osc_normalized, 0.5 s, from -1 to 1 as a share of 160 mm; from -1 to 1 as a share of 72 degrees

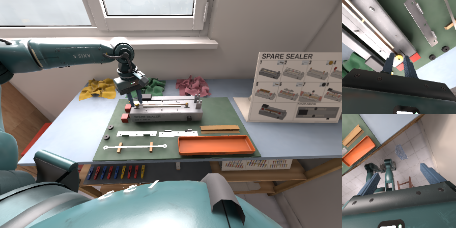R 337 -341 305, 0 1 -100, 0 -100 -1, 110. L 456 297 97, 1 -1 -100, -81 58 -1, 27. Base. Head 18 45. Camera 107 25 438, 67 22 -71, 31 -95 0

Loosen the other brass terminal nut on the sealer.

[0.000, 0.000, 0.000, 0.000, 0.000, 0.000, -1.00, -0.001, 0.004, -0.002, 0.007, -0.001, -0.589, 0.51, 0.000, 0.000, 0.000, 0.000, 0.000]
